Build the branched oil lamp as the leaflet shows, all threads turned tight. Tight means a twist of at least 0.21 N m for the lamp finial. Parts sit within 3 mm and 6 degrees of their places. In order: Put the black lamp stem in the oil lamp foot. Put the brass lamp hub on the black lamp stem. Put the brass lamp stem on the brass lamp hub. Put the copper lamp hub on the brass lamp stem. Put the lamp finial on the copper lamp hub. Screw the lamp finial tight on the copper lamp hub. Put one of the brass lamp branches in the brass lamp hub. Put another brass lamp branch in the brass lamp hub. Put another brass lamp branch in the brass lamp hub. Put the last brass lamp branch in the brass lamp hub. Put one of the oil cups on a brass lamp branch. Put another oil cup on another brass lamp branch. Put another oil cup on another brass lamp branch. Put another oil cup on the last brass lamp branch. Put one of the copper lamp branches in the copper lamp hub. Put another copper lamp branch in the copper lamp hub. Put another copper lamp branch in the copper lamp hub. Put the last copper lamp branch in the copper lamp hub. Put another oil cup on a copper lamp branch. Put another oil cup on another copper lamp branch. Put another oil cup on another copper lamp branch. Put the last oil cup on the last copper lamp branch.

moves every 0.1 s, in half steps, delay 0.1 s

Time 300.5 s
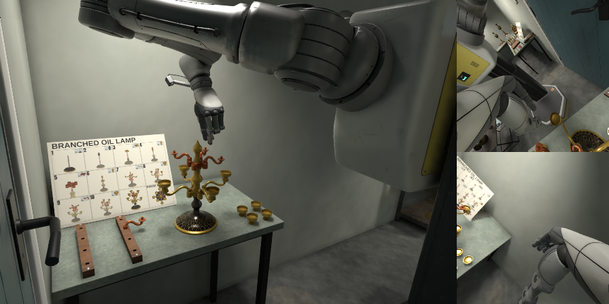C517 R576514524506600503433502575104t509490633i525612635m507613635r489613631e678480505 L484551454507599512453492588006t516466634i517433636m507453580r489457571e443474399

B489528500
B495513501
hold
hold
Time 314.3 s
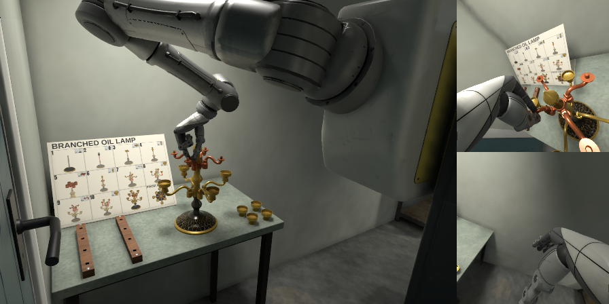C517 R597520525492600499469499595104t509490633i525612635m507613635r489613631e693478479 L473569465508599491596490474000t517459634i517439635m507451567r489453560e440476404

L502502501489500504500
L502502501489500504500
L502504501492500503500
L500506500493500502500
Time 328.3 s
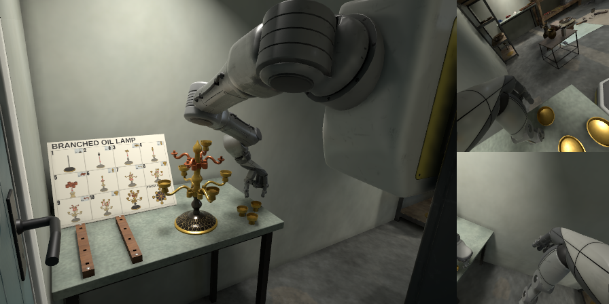C517 R597520525492600499469499595104t509490633i525612635m507613635r489613631e693477479 L533622511496598481412488455037t512486634i516413636m507453580r489457571e485525440

L504524480t500498500i500505500
L501512487t500498500i500506499
Lt501497500i500507499
Lt501497500i500506500
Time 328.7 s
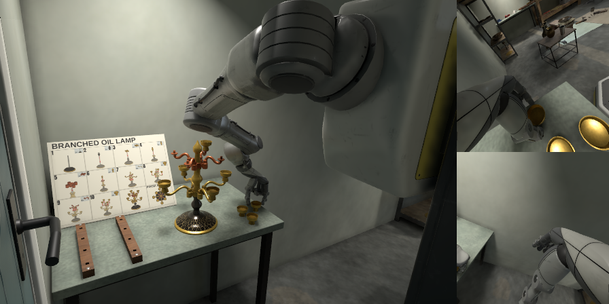C517 R597520525492600499469499595104t509490633i525612635m507613635r489613631e693477479 L533628507496598481412488455031t513484634i516419636m507453580r489457571e484529439

L500498497t501496500
Lt501496500i500499500
Lt501496500
Li500505499m500500499
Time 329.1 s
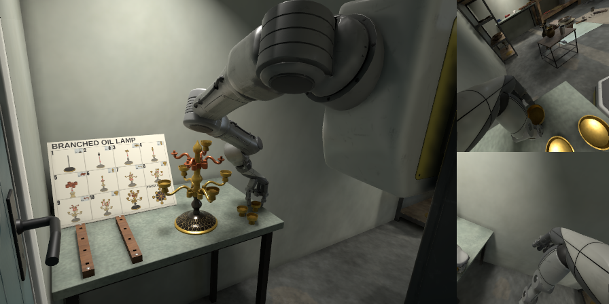C517 R597520525492600499469499595104t509490633i525612635m507613635r489613631e693477479 L533628507496598481412488455026t514480634i517423636m507453580r489457571e484529439

Lt500493499i501511498m500500497r500500497
L500496497t500490498i501515497m500500496
L500492497t500489498i501512498r500500497
L500488497t501488498i501512498m500500497r500500497
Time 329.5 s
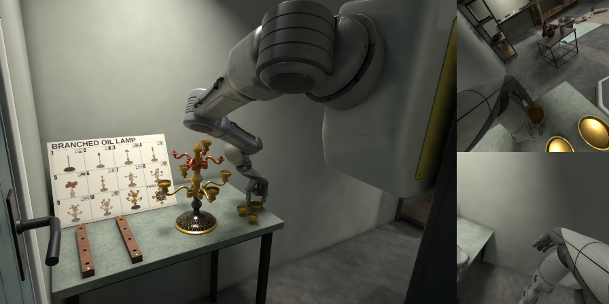C517 R597520525492600499469499595104t509490633i525612635m507613635r489613631e693477479 L533628507496598481412488455024t514479634i516425635m507453577r489457569e484529439

L500482497t501488498m500500497r500500497
L501478496t501488498m500500497r500500497
L501482496t501488498m500500497r500499497
L500490497t501488498m500500497r500499497
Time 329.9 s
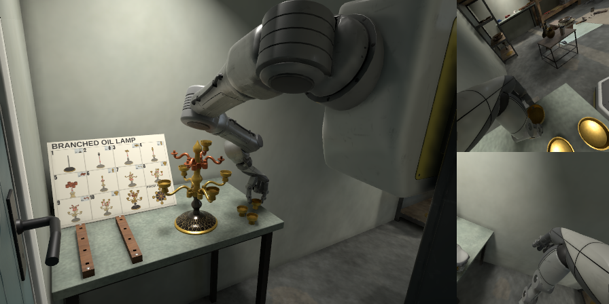C517 R597520525492600499469499595104t509490633i525612635m507613635r489613631e693477479 L534625507496598481412488455024t514479634i516425636m507453574r489457565e483527439

Lt501489498m500500497r500499497
Lt501489498m500500497r500499497
L498494496t500489498m500499497
L498478496t500489498r500499498
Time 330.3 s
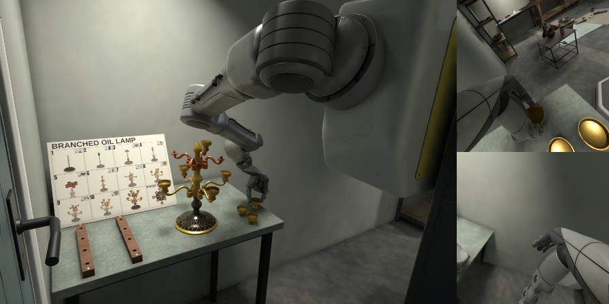C517 R597520525492600499469499595104t509490633i525612635m507613635r489613631e693477479 L534625507496598481412488455024t514479634i516425636m507453570r489455562e482526439

L494456498t500489498r500498499e488468505
L483428498t500489498m500499499e472448505
L471406496500502500500t500489498e460436500
L457388494500508500500t500489498e453432493
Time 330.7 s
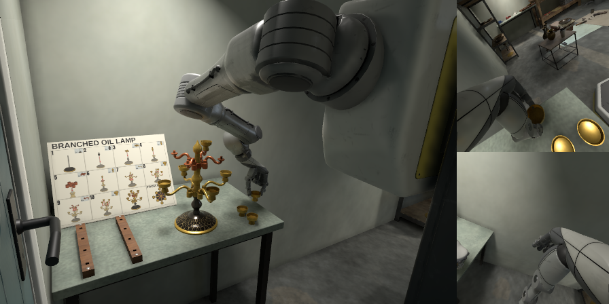C517 R597520525492600499469499595104t509490633i525612635m507613635r489613631e693477479 L531615507496598481412488455024t514479634i516425636m507452568r489453560e478520439

L446376492501516498500t500489498e449434485
L434374487501524496500t500489498e449440476
L428376482501528496500t500489498e453446475
L427378474501532496500t500489498e456448472
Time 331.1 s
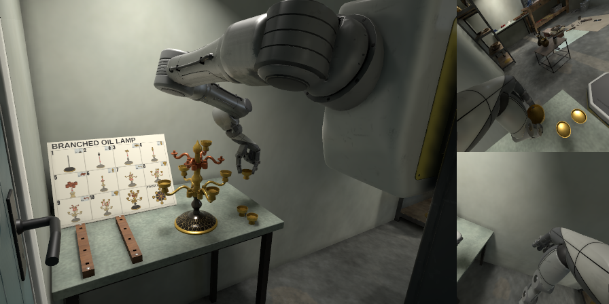C517 R597520525492600499469499595104t509490633i525612635m507613635r489613631e693477479 L520591506495599484407490466025t514479634i516425636m507451568r489453560e467505436

L427382462500536497500t500489498e458448469
L429388451497540500500t500489498i502512497e464448471
L432396438495540503500t500489498e468448470
L445418426495538503500t500489498e466456463
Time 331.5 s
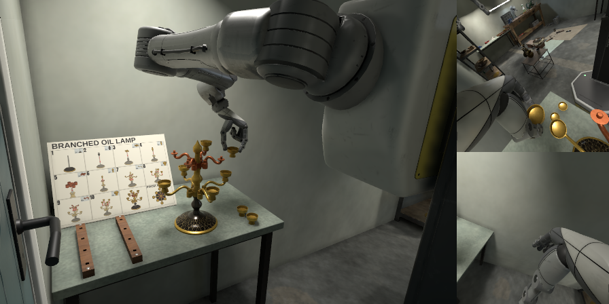C517 R597520525492600499469499595104t509490633i525612635m507613635r489613631e693477479 L506568499492599486401491490025t514479634i516425636m507451568r489453560e457493428

L459442419496530502500t500488498e463466457
L475474428496518502500t500488498
L486496446t500488498
L495506469t500488498
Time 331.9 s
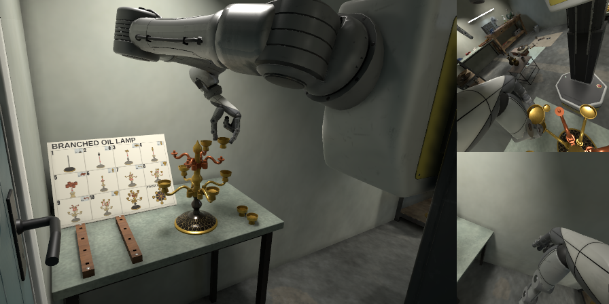C517 R597520525492600499469499595104t509490633i525612635m507613635r489613631e694477479 L498558484488598487401489508025t514479634i517426635m507451568r489453560e449485419

L498502487t500488498
Lt500488498
Lt500488498
L501498493t500488498
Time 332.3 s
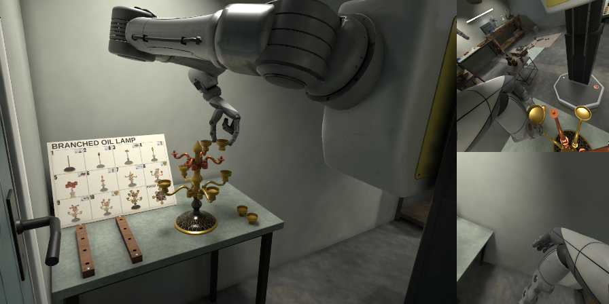C517 R597520526492600499469499595104t509490633i525612635m507613635r489613631e693477479 L498559482488598486401489508025t514479634i517426635m507451568r489453560e447485417

L497500476501500498500t500488498
L496500459t500488498
L495500454t500488498
L497502460500500497500t500488498
